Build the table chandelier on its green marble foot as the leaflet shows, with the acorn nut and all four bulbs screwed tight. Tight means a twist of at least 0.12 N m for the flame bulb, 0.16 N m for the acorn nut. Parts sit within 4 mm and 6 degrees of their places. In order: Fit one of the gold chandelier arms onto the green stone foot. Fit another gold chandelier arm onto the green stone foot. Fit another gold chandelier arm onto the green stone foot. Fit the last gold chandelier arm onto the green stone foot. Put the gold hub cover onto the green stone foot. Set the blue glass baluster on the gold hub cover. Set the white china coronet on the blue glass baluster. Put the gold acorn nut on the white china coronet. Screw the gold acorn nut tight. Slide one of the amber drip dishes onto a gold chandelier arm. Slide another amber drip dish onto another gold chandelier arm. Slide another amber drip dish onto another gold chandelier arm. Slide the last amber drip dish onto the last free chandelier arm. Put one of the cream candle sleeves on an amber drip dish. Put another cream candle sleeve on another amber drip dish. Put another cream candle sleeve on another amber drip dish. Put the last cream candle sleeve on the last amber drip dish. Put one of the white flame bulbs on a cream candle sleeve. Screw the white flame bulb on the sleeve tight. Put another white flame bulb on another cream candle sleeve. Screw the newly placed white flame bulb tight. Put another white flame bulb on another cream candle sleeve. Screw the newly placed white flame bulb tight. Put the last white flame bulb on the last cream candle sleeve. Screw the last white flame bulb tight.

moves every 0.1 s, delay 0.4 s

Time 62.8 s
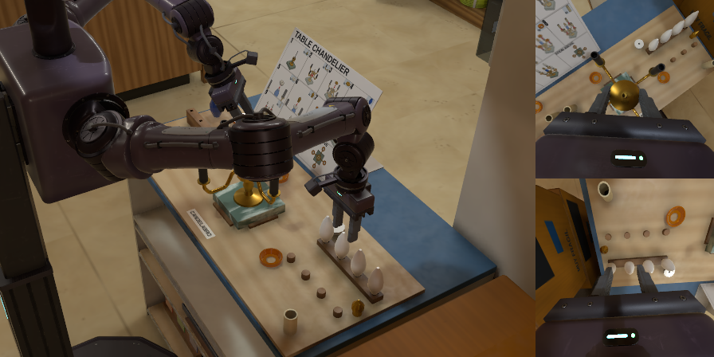C539 R542756525500600500448500585043e496661471 L490738599546588494485501401051e410668660

L499506501
L498503501
hold
L499500500
hold
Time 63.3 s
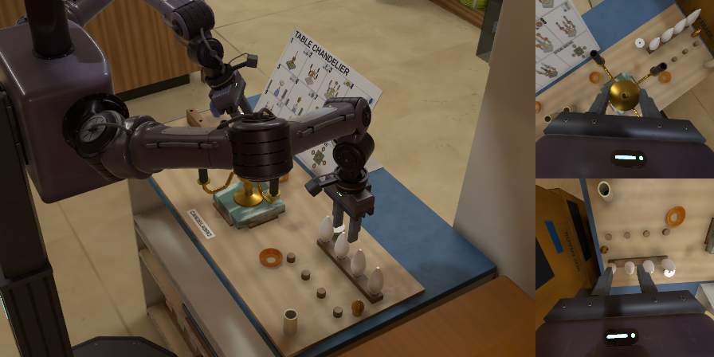C539 R542756525500600500448500585043e496661471 L490740599546588494485501401051e411669660

hold
hold
hold
L498499501
hold
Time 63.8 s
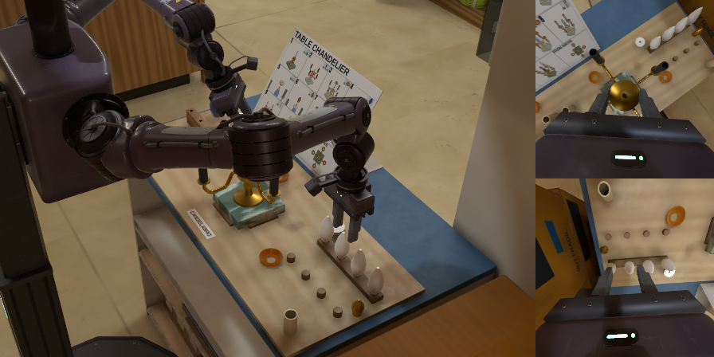C539 R542756525500600500448500585043e496661471 L490742599546588494485501401051e411670660

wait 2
L498507500
L498516500
L498522500
L499523501
L498524501
L498524500
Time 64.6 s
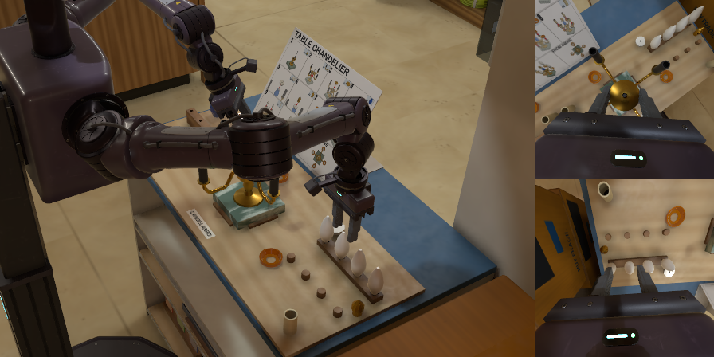C539 R542756525500600500448500585043e496661471 L489744599546588494485501401051e411670660

L498524500
L498524500
L498521500
L498517500
L499509500
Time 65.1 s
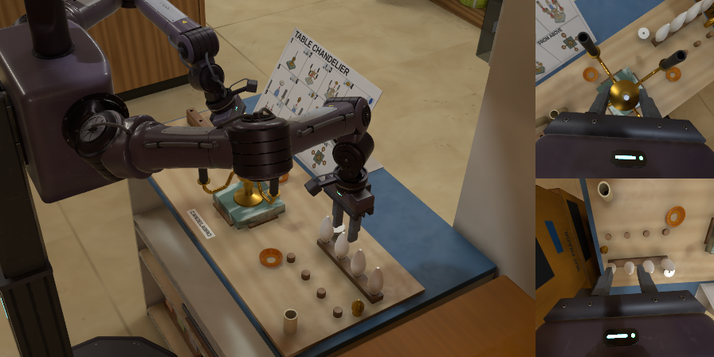C539 R542756525500600500448500585043e496661471 L489758599546589494485501401051e412678660

hold
hold
hold
L498501501500500500526
hold
